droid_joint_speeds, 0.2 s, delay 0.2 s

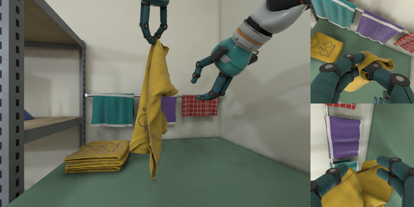R joints 91 85 -64 134 51 -64 -110, 512 -199 1164, 85 16 -50, -47 -16 -87, 46, tips 0 -32 146, 12 31 147, -12 31 147. L joints 145 26 -98 55 -73 79 -13, 566 -56 1340, 64 0 -77, 26 -94 22, 0, tips 0 8 146, 12 -4 148, -12 -3 147. Torso joints 483. Base. Head -8 0. Camera 197 -13 1112, 99 -14 0, -14 -99 0

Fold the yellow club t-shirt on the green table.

[0.19, -0.15, 0.06, -0.67, 1.00, -0.09, -0.54, 0.63, 0.000, 0.000, 0.000, 0.000, 0.000, 0.000, 0.000, 0.000, 0.000, 0.00, 0.00, 0.00, 0.00, 0.00, 0.00, 0.00, 1.00, 0.000, 0.000, 0.000, 0.000, 0.000, 0.000, 0.000, 0.000, 0.000, 0.000, 0.000, 0.000, 0.00, 0.00, 0.00]
